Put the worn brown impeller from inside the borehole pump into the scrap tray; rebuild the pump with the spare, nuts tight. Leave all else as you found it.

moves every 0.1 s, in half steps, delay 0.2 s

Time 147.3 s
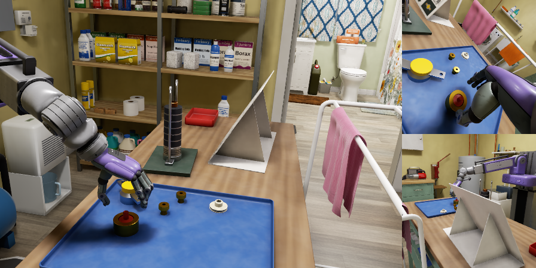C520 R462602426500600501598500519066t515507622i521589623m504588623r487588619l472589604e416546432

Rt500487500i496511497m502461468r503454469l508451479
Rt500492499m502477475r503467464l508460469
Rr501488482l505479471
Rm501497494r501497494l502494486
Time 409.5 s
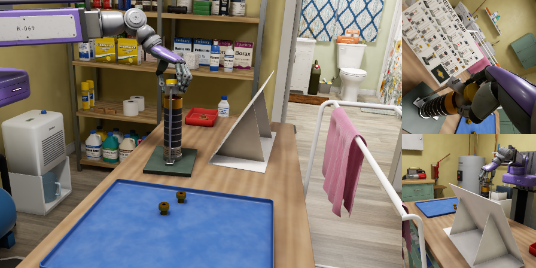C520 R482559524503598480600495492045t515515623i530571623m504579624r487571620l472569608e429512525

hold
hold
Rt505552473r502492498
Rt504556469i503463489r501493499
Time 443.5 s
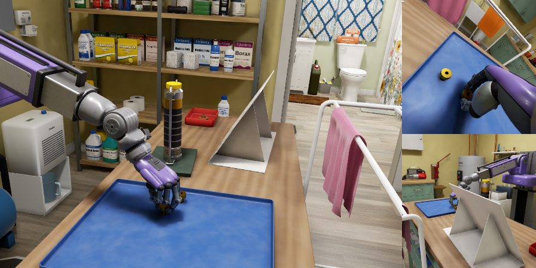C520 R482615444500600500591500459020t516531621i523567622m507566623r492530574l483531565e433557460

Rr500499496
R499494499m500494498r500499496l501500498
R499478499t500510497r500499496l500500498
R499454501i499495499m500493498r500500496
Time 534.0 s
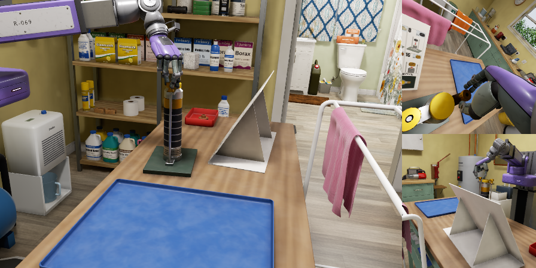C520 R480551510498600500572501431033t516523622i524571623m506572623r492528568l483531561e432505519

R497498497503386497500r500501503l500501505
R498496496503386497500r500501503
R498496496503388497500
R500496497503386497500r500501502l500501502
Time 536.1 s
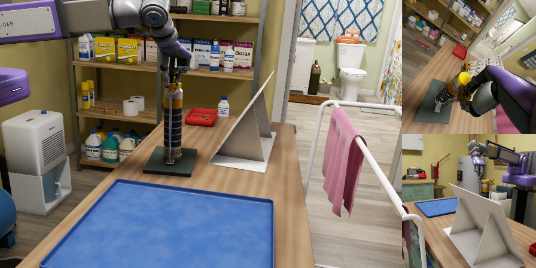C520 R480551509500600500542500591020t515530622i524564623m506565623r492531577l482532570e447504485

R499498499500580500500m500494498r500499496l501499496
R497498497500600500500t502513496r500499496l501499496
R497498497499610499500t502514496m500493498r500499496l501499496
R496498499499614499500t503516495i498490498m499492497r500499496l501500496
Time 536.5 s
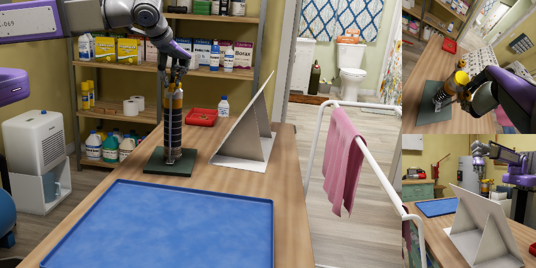C520 R480551510499600500574501567019t514530622i524563623m506565623r492530572l483531563e436505491

R497498500499614499500m499491497r500499496
R499498499499612499500r500499496l500500498
R499498499499614499500r500500496l500500498
R497498497497614500500l500501499
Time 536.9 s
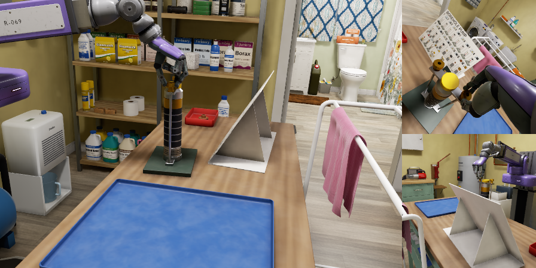C520 R480551510499600501600501494019t515531622i524564623m506565623r492528568l484530559e428505507

R497498497497614500500
R497498497497616500500m500492497r500500497l500501500
R497498497497616503500
R497498497497616503500
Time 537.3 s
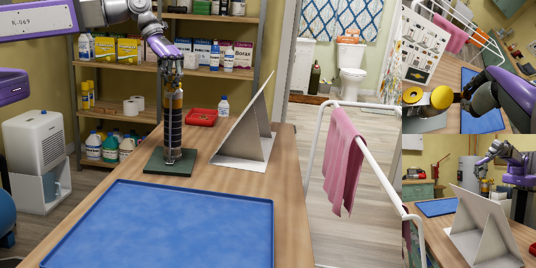C520 R480551510500600502566501425019t515530622i524563623m506564623r492528565l483531557e436505523

R499498499497610503500
R499498499499598501500
R497498497499570501500
R496498499500536503500
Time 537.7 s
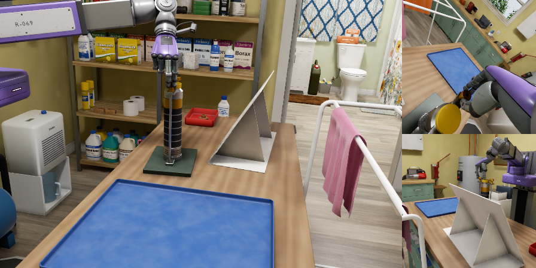C520 R480551510501600500494500400019t515530622i524563623m506564623r492528564l483531557e456504531

Rt501514495i499492498m500494498r499501499
Rt501513496i499493498m500495498
Rt501515495i498492498
Rt501517495i498491498m500494498
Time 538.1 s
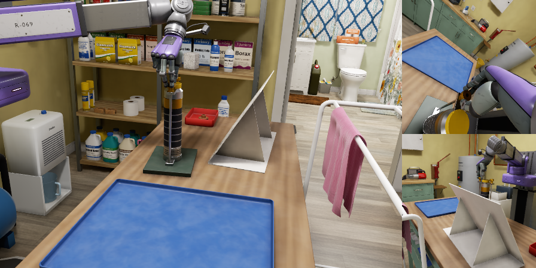C520 R480551510500600500470500405019t515529622i524563623m506564623r492529564l483531557e461504531

R497498500500498500500t501510497i499495499m500496499r500500499
R496498499500496500500t500501500i500499500m500499500r500500499
R496498499500480500500t500499500i501500500m500500499r500499500
R497498497500450500500t500499500i500501500m500501500r499500500
R499498499501420499500t500499500r500500499
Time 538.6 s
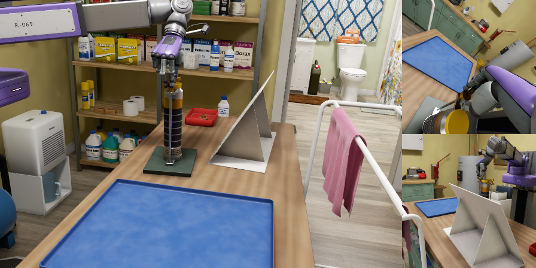C520 R480551510500600500475500403021t516528623i525564623m506564623r492529564l483531557e459504531

R499498499501400499500i499501500m500502500r500500499
R497498500500390500500t500496500i500504500m500505500
R496496499500386500500t499495499i499509499m500507499r500500504l500499505
R497496497501384499500t499496499m500505500r499502509l500499507
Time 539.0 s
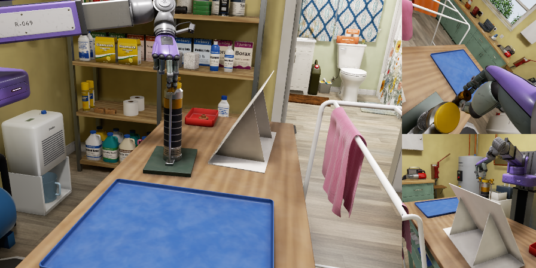C520 R480552510499600500537501407025t516526623i524566623m506567623r492528564l483531557e443505527

R497496497503384497500t500499499i499504499m500502500l500500506
R497498497501384496500i500499500r500501504l500500506
R497498497501386496500r500501503l500502507
R498496496503386497500i500499500r500501503
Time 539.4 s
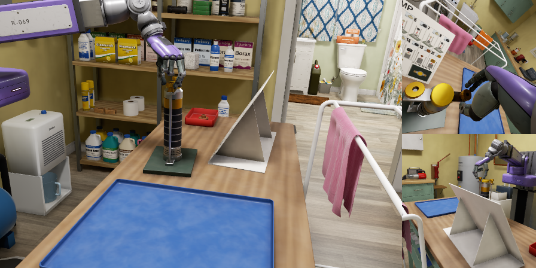C520 R480552510498600500593502462034t515523622i523573623m506572623r491530573l482531564e429505513

R500496497503386497500r500501503l500502505
R501496496503386497500r500500502
R500496497503386497500
R500496497504392498500r500500501
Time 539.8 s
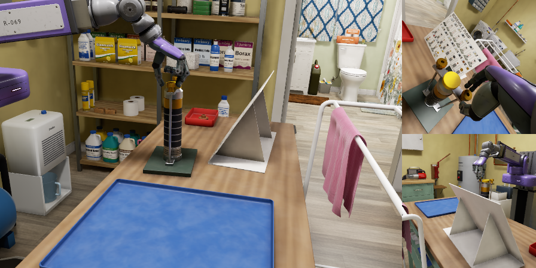C520 R480552510499600499592502540033t515523621i523572623m506572623r492531577l482532570e432505496

R500498497503402500500
R500498497503424500500
R500496497503458500500
hold
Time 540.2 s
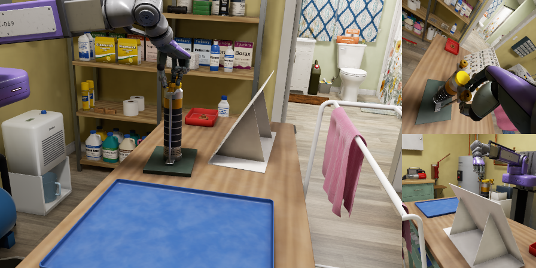C520 R480551510500600499547501588033t515523621i523571623m506572623r492531578l482532570e445505486

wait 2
Ri500501500m500499500
Rt500504500i500498500m500495500
Rt500507500i500494500m500492500
Rt500510500i500490500m500495500
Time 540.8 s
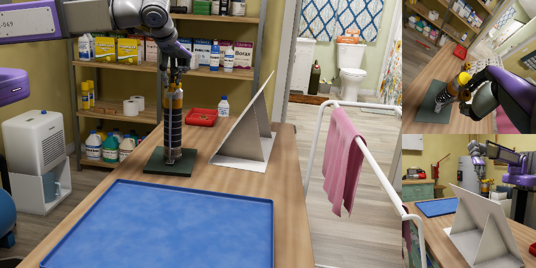C520 R480551509500600500542500591033t515523621i523572623m506571623r492531578l482532570e447504485

Rt500503500m500495500
Rt500498500i500497500m500500499
Rt500504499i500500499m500496499r500500499
Rt501511497i499497499m500494498r500499496l501499497
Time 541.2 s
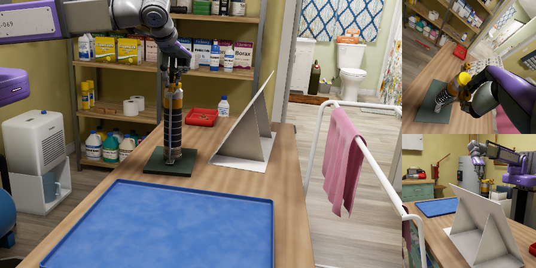C520 R480551510500600500542500591022t515528622i524565623m506566623r492531578l482532570e447504485

R499500499500504500500
R499500499500530500500r500499496l502499496
R499500499500562500500t501510497i499496499m499494498r500499496l502500496
R497498500500590500500t501511497i499495499r500499496l502500496
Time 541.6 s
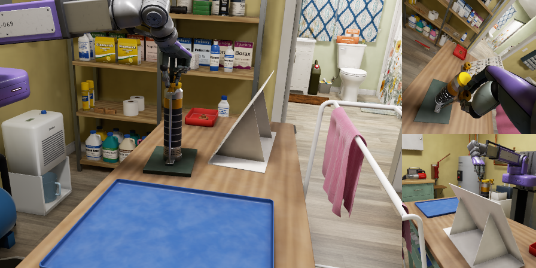C520 R480551510500600500544500590021t515529622i523565623m507565623r492531575l482532568e446505486

R497498500499606499500t501513496i499494499m500493497r500499496l501499496
R499500499499614499500t501514495m500492497r500499496l501499496
R499500499499614499500r500499496l500499496
R499498499499616499500i499493498r500499496
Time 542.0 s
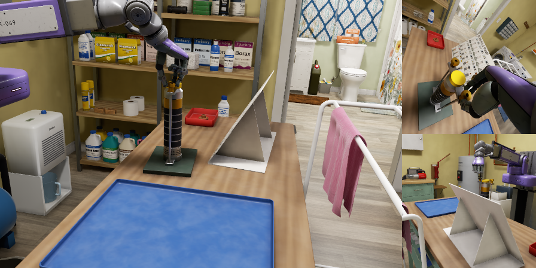C520 R480551510499600500589501545020t515530622i523565623m506565623r492529571l484531562e431505496

R499498499499614499500r500499496l500500498
R499498499499614499500r500500496l500501498
R499498499497614500500
R499498499497614500500
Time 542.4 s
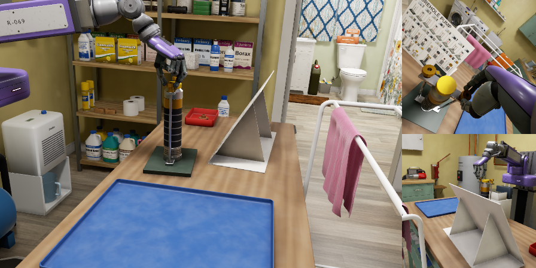C520 R480551510499600501595501467019t515530621i523565623m506565623r492528567l483530558e429505513

R497498497497616500500r500500497
R497498497499614501500
R499498499497614503500
R499498499499606504500
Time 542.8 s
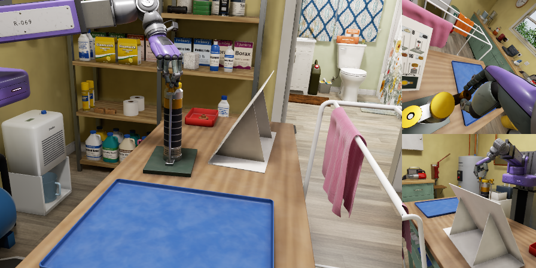C520 R480551510501600501542501409020t516530621i523565622m506564623r492528565l483531557e443504527

R497498497499590501500
R497498497499556501500
R497498497500524503500
hold
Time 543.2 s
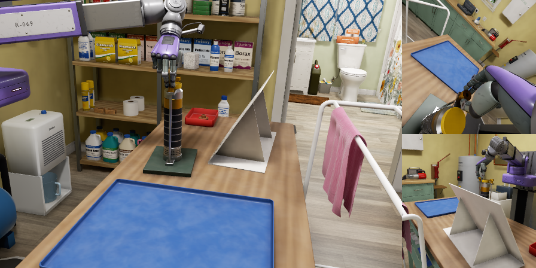C520 R480551510501600500475500403020t516530621i523565622m506564623r492528564l483531557e460504531

hold
hold
R496498499500496500500t500509497i500496499m500496498
R496498499500490500500t500502500i500499500m500499500r500500499
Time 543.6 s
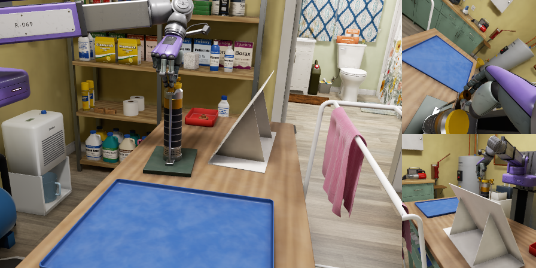C520 R480551510500600500470500405020t516530621i523564622m506564623r492528564l483531557e461504531

R496498499500464500500t500499500i500501500m500501500r500500501
R499498499501432499500r499500500
R497498497501406499500t500499500i500501500m500501500r500500499
R497498497501392499500i500501500m500501500r500500499
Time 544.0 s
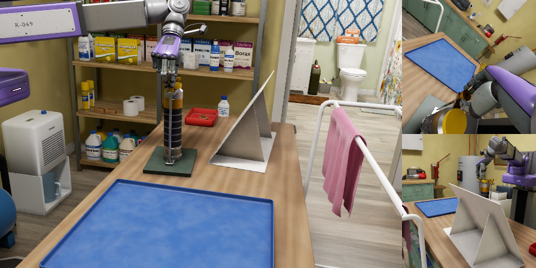C520 R480551510499600500493500400023t516528622i524566623m506565623r492528565l483531557e454504531

R499496499500386500500t499497500i500504500m500504500
R499496499500386497500
R497498500500384497500m500504500r500500502l500500502
R496498499501384496500m500503500r499501506l499501505
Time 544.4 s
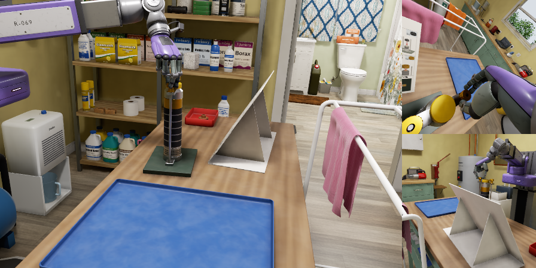C520 R480551510498600500564501423028t516526622i524569623m506569623r492528565l483531557e436505522

R497496497503386497500t500499500i500501500l500500506
R498496496503386497500l500501509
R500496497503386497500r500502505l500500505
R500496497503386497500i500501500r500502505
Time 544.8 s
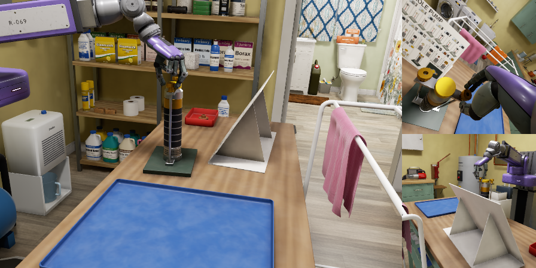C520 R480552510498600500600502493032t515524622i524570623m506571623r492529571l482531563e428505506

R500496497503386497500r500501503l500501502
R500496497503388497500r499501503l500501502
R500498497504396498500r500500503l500501505
R500498497503412500500r500500502
